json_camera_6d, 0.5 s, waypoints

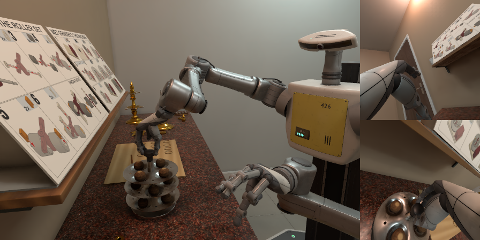R -106 108 887, 5 96 27, -87 -9 49, 29, tips 15 29 134, 26 74 135, 7 74 135, -11 44 62. L 106 179 532, -74 60 -30, 31 71 63, 104, tips 9 10 133, 25 -111 135, 7 -113 136, -11 -44 71. Base. Camera 558, -5 -96 -27
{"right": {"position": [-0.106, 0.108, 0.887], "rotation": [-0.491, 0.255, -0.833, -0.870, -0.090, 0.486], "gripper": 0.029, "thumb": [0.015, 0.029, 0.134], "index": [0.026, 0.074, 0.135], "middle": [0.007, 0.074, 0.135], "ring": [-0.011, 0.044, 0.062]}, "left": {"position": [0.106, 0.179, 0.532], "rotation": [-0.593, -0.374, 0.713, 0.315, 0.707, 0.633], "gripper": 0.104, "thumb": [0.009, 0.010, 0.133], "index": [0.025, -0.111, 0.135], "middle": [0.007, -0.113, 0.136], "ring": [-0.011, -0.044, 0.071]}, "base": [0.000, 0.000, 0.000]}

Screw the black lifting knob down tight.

{"right": {"position": [-0.105, 0.108, 0.887], "rotation": [-0.719, 0.226, -0.657, -0.693, -0.166, 0.702], "gripper": 0.033, "thumb": [0.015, 0.027, 0.134], "index": [0.026, 0.077, 0.135], "middle": [0.007, 0.077, 0.135], "ring": [-0.011, 0.044, 0.063]}, "left": {"position": [0.105, 0.179, 0.532], "rotation": [-0.592, -0.373, 0.714, 0.316, 0.708, 0.632], "gripper": 0.104, "thumb": [0.009, 0.010, 0.133], "index": [0.026, -0.113, 0.135], "middle": [0.006, -0.113, 0.136], "ring": [-0.011, -0.044, 0.071]}, "base": [0.000, 0.000, 0.000]}
